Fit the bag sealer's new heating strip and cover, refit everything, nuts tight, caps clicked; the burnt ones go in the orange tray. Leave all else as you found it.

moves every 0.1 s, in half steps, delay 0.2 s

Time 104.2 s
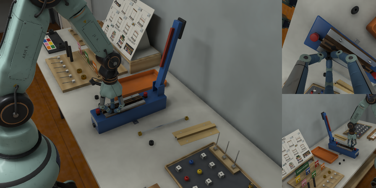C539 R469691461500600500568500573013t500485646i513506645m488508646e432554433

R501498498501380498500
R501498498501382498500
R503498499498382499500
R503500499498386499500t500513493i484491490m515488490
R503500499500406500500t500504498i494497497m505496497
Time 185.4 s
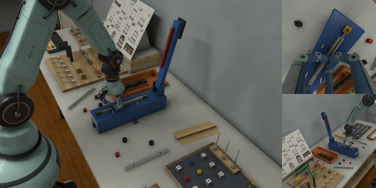C539 R470695470500600500450500587006t500487632i509505631m491505631e435558439

Rt500498500m497502501
hold
Rt500501500i502501501m498502501
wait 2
R500484500i499500500
R494468501500502500500t500499500i500500499
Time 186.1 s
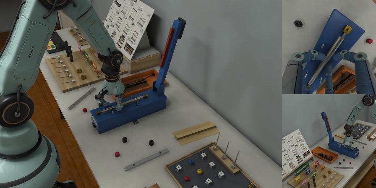C539 R470694470500600500450500587023t500481633i517510633m483510633e435558439

R474464509500518500500
R449470518500540500500t500497500i502501500m499500500
R425480528500566500500t500498500
R409490534500584500500t500498500m498501500
R406500535502592501500
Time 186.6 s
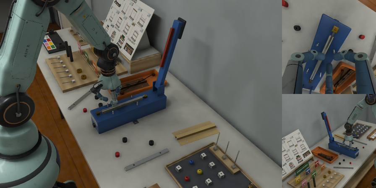C539 R462687473501600500469500595025t500479633i518510632m482510633e427553436

R409512534502598501500t500499500i501501500
R415534532501600503500
R424556530501598503500
R446572521502586501500
R468580512502572501500
